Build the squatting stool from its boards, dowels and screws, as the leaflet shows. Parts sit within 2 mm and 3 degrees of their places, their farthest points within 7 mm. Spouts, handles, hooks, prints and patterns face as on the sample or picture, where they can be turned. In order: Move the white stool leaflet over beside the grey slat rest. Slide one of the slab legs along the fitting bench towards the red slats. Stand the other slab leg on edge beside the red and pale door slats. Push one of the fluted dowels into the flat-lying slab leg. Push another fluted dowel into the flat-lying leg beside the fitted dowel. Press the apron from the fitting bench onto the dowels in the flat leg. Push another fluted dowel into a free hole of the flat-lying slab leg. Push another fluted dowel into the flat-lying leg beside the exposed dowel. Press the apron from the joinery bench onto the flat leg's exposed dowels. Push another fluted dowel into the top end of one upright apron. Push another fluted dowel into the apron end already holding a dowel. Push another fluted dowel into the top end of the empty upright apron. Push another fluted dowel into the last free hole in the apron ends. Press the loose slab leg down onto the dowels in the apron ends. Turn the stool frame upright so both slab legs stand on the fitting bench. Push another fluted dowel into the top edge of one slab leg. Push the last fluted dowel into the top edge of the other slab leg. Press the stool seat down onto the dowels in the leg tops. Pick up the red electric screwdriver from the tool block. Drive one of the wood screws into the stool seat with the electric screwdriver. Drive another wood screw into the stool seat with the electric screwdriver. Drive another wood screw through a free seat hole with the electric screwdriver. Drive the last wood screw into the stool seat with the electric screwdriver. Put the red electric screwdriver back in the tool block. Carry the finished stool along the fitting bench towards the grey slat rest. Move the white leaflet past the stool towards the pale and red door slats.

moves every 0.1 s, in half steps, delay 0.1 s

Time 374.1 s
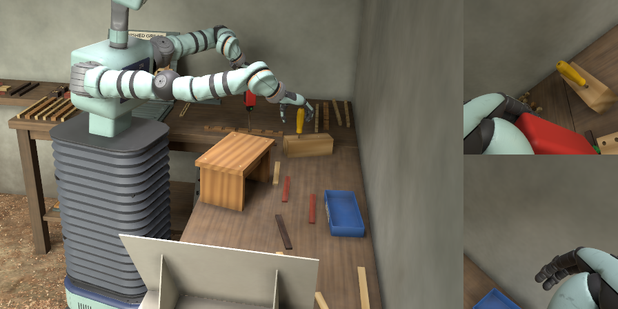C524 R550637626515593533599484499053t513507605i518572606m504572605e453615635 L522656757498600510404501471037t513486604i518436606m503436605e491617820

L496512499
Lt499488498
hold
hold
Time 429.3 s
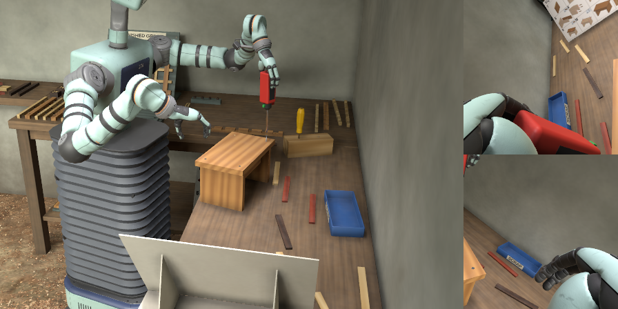C524 R475639596515593533599484499053t513507605i518572606m504572605e391648595 L534629688509599505455500589036t521486605i515436605m503439605e506627766

L497498503
L496502505
L496504505
L497504503
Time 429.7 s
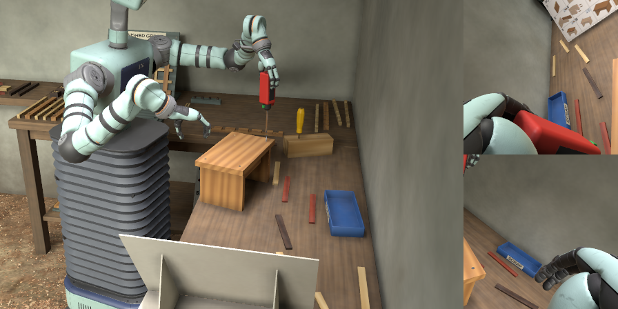C524 R475639596515593533599484499053t513507605i518572606m504572605e391648595 L533629688509599505455500589036t521486605i515436605m503439605e506627766

L497504503
L497504503
L499504504
L499504504
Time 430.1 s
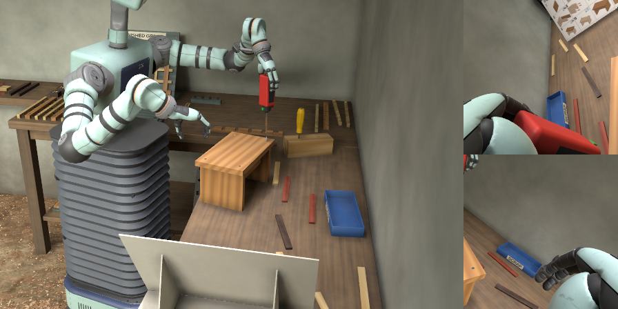C524 R475639596515593533599484499053t513507605i518572606m504572605e391648595 L533631688509599505455500589036t521486605i515436605m503439605e506629766

L499504504
L500506503
hold
hold
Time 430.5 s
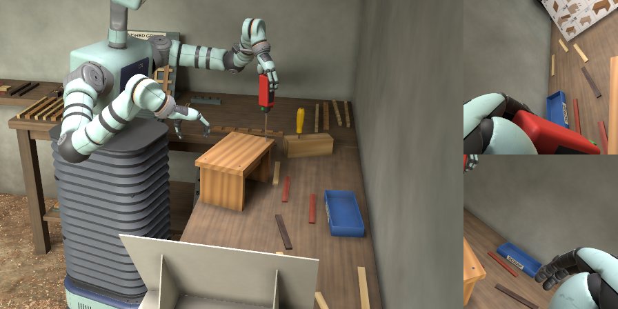C524 R474638596515593533599484499053t513507605i518572606m504572605e391648595 L533632688509599504455500589036t521486605i515436605m503439605e506629766

L500506503
hold
hold
hold
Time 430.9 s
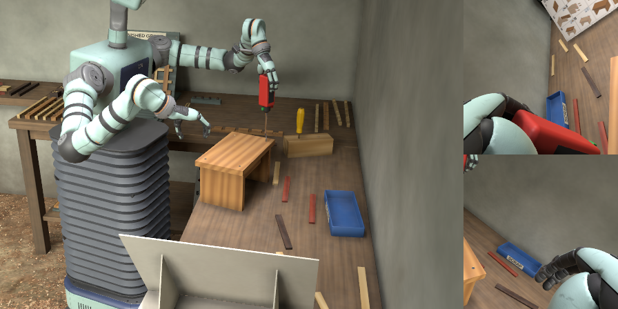C524 R474639596515593533599484499053t513507605i518572606m504572605e391648595 L533632688509599504455500589036t521486605i515436605m503439605e506629766

L500500503
L502496501
L502490501
L500482503
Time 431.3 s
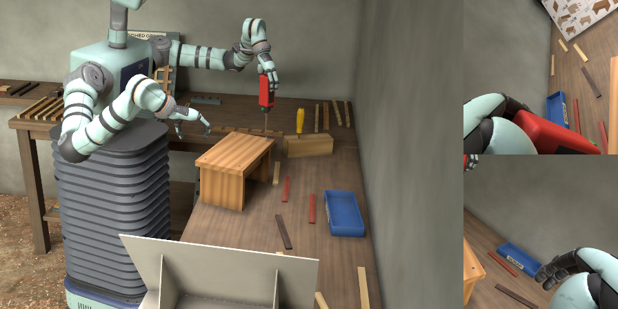C524 R474639596515593533599484499053t513507605i518572606m504572605e391648595 L533632688509599505455500589036t521486605i515436605m503439605e506629766

L497478503
L496480505
L496486505
Le499506492
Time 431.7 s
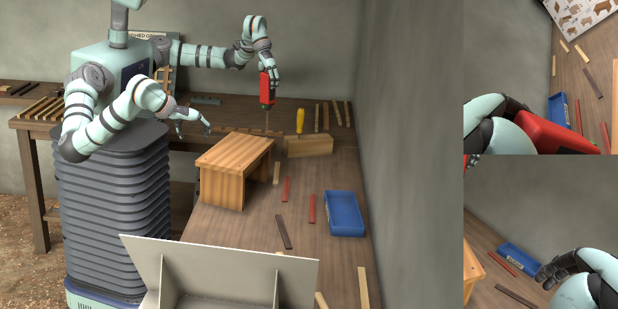C524 R475639596515593533599484499053t513507605i518572606m504572605e391648595 L534629688509599505455500589036t521486605i515436605m503439605e506627766

hold
hold
L497498503
L496502505
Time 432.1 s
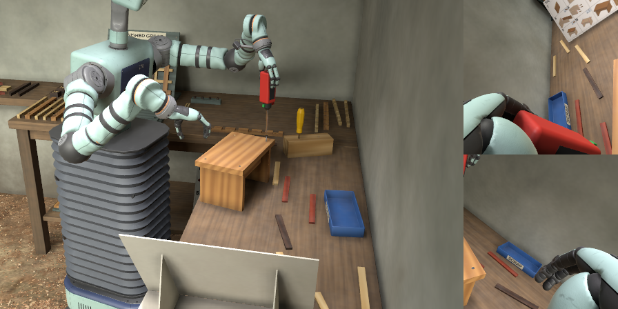C524 R475639596515593533599484499053t513507605i518572606m504572605e391648595 L534629688509599505455500589036t521486605i515436605m503439605e506627765

L498504506
L499506504
L499506504
L499504504
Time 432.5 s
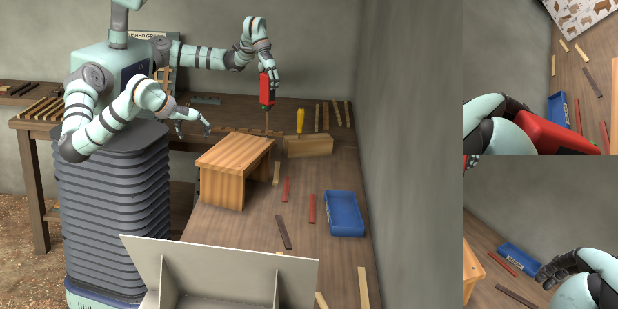C524 R474639596515593533599484499053t513507605i518572606m504572605e391648595 L534630688509599505455500589036t521486605i515436605m503439605e506629766

L497504503
L497504503
L499504504
L500504503
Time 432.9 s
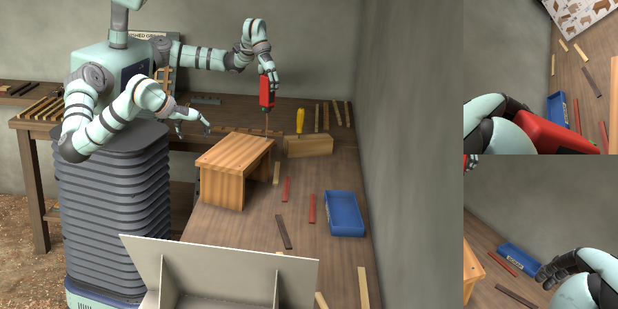C524 R474638596515593533599484499053t513507605i518572606m504572605e391648595 L533632688509599504455500589036t521486605i515436605m503439605e506630766

hold
L500504503
L500504503
L499502504
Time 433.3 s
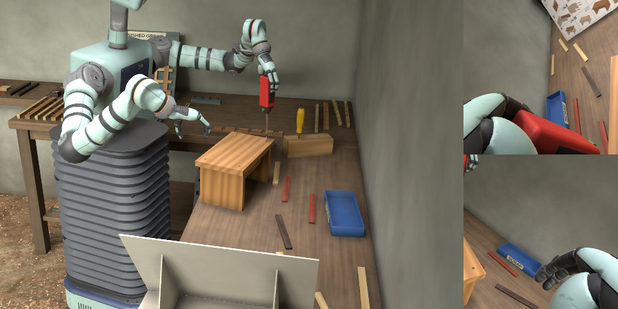C524 R474639596515593533599484499053t513507605i518572606m504572605e391649595 L533632688509599504455500589036t522486605i515436605m503439605e506630766

hold
hold
hold
hold
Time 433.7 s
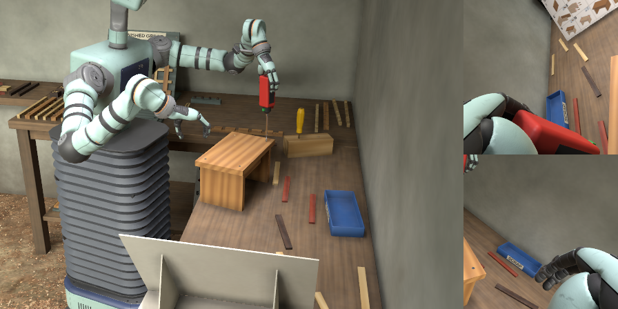C524 R474638596515593533599484499053t513507605i518572606m504572605e391648595 L533632688509599504455500589036t522486605i515436605m503439605e506630766

L500504503
L500508503t502479495i501514498m500506499
L500512503t504468489i501521495m500509497
L500516503t504467488i501522494m501509497
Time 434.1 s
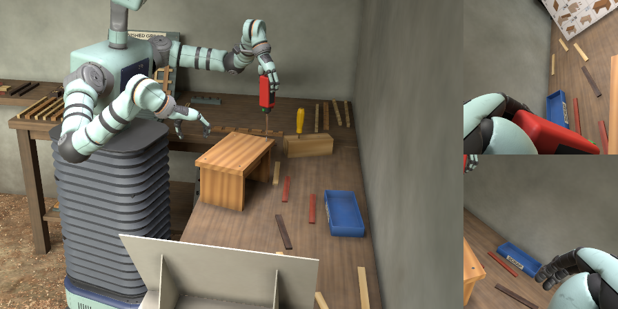C524 R474638596515593533599484499053t513507605i518572606m504572605e391648595 L533633688509599504455500589035t523485604i515436605m502440605e506631766

L500520503
L500522503t495470490i502522494
L503522503t485470491i503522494
hold
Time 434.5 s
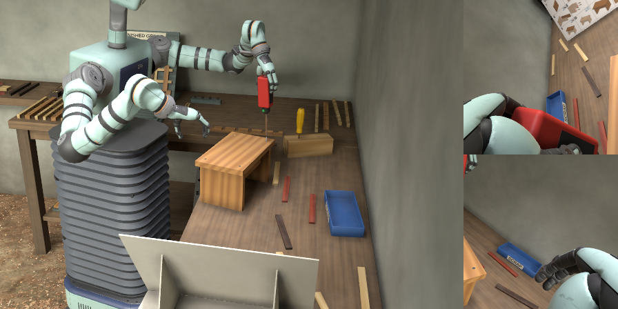C524 R474638596515593533599484499053t513507605i518572606m504572605e391648595 L533633688510599504455501589029t533482602i514437605m503443603e506631766

L503522503
L503522503
hold
L505522504
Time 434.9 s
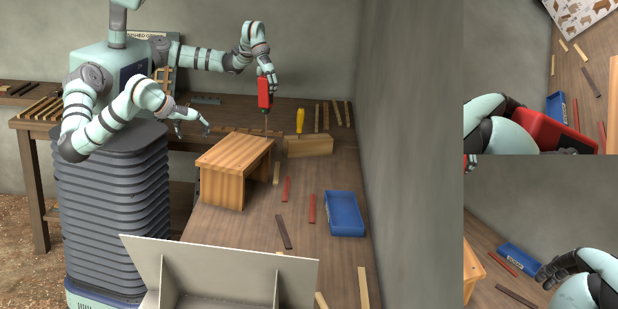C524 R474638596515593533599484499053t513507605i518572606m504572605e391649595 L533634688509599504455501589031t530483603i514437605m503442603e506632766

hold
hold
L503522503
hold
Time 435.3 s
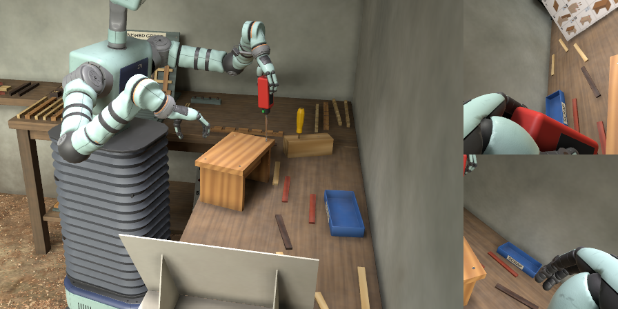C524 R474638596515593533599484499053t513507605i518572606m504572605e391649595 L533634688509599504455501589031t530483603i514437605m503442603e506632767

hold
hold
L505520504
hold
